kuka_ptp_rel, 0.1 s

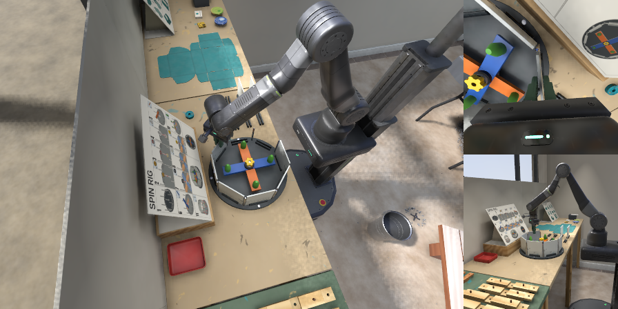R joints 0 43 84 0 53 -41, 575 -69 116, 0 0 -100, 65 -76 0, 11. Torso joints 522. Base. Camera 692 405 917, -17 -45 -88, -95 31 2

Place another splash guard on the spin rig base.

PTP_REL {A1 0.22, A2 -1.54, A3 -0.46, A4 0.01, A5 2.00, A6 -0.23}
GRIP(32.2)
